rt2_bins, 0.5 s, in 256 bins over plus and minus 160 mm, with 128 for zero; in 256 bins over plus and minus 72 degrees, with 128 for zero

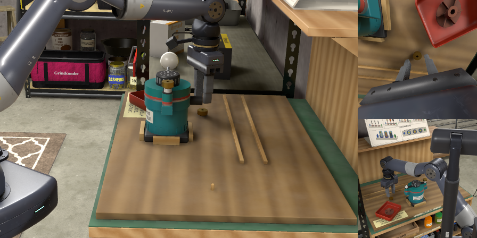R 352 495 68, 0 -1 -100, -84 54 -1, 38. Camera 1040 -715 525, -50 79 -35, 84 54 3

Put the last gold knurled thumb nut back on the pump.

0 129 128 103 128 128 128 166
